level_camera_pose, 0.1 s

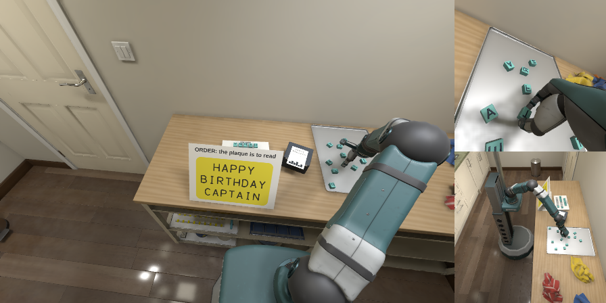R 578 718 522, -15 98 -10, 68 17 71, 11, tips 15 28 124, 15 64 125, 6 44 73. Base. Camera 747, 0 77 64, 100 0 0
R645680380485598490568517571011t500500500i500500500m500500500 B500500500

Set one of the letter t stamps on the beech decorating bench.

R644674380486598489567518572000t501509497i501492497m500500497
